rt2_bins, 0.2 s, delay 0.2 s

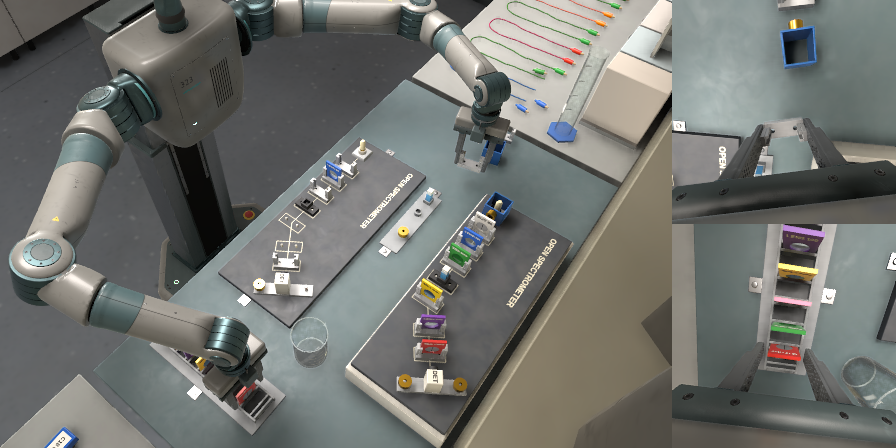R 646 -454 45, 0 0 -100, 0 100 0, 67. L 704 381 71, 1 0 -100, 97 25 1, 64. Base. Camera 1043 -646 1243, -35 45 -82, 78 62 0

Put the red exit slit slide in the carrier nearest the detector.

0 128 128 128 128 128 128 122 113 99 129 127 128 133 140 128 128 128
